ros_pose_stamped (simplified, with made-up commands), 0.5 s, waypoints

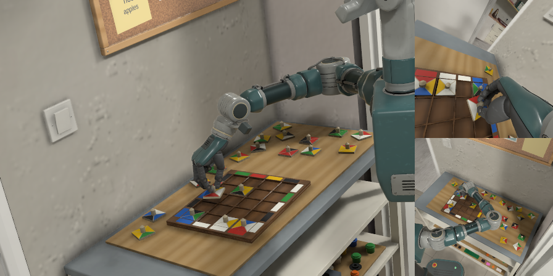R 563 -184 916, -1 1 -100, 79 61 0, 5, tips 15 36 124, 24 57 126, 6 55 125, -10 42 58, -22 41 52. Base. Camera 43 1323 1691, 30 -88 -37, -95 -26 -16
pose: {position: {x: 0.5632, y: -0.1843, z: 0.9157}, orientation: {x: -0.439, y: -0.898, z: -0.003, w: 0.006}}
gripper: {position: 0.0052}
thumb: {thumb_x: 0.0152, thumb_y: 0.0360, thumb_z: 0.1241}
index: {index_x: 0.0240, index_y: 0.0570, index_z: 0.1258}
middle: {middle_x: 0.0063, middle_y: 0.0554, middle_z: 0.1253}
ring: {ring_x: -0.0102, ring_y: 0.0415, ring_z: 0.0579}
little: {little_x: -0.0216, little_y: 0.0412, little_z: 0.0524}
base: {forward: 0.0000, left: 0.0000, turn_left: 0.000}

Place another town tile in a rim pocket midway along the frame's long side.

pose: {position: {x: 0.5802, y: -0.2398, z: 0.8917}, orientation: {x: -0.551, y: -0.835, z: 0.001, w: 0.001}}
gripper: {position: 0.0000}
thumb: {thumb_x: 0.0161, thumb_y: 0.0434, thumb_z: 0.1218}
index: {index_x: 0.0229, index_y: 0.0521, index_z: 0.1244}
middle: {middle_x: 0.0062, middle_y: 0.0522, middle_z: 0.1240}
ring: {ring_x: -0.0104, ring_y: 0.0417, ring_z: 0.0578}
little: {little_x: -0.0209, little_y: 0.0403, little_z: 0.0536}
base: {forward: -0.0007, left: -0.0001, turn_left: 0.000}
